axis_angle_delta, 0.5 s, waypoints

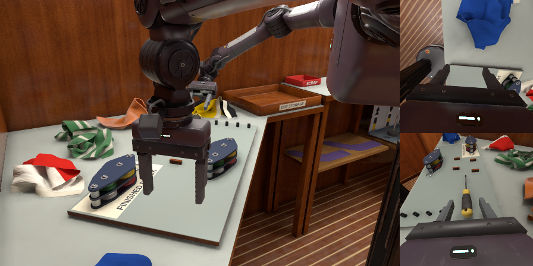R 558 -338 81, -1 87 -50, 100 1 0, 60. L 385 346 147, 0 0 -100, 100 1 0, 79. Base. Camera 223 736 416, 27 -89 -37, -96 -29 0

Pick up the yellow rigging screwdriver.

right position: -0.2 2.2 -4.7; rotation: -0.19 -0.63 -0.75 0.5
left position: 0.0 0.0 0.0; rotation: -1.00 -0.03 0.04 0.1
base: 0.0 0.0 0.0
